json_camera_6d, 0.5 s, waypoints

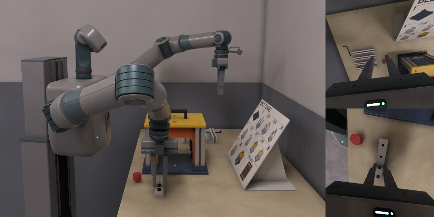R -12 270 1449, 0 98 20, 100 1 -1, 26. L 281 -81 1945, 0 98 20, -1 20 -98, 42. Base. Camera 580, 0 -98 -20
{"right": {"position": [-0.012, 0.270, 1.449], "rotation": [0.013, -0.201, 0.979, 1.000, 0.005, -0.012], "gripper": 0.026}, "left": {"position": [0.281, -0.081, 1.945], "rotation": [1.000, 0.004, -0.013, -0.013, 0.196, -0.981], "gripper": 0.042}, "base": [0.000, 0.000, 0.000]}

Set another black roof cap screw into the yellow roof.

{"right": {"position": [-0.012, 0.268, 1.449], "rotation": [0.013, -0.194, 0.981, 1.000, -0.001, -0.014], "gripper": 0.000}, "left": {"position": [0.281, -0.081, 1.945], "rotation": [1.000, 0.006, -0.016, -0.017, 0.195, -0.981], "gripper": 0.042}, "base": [0.000, 0.000, -0.001]}
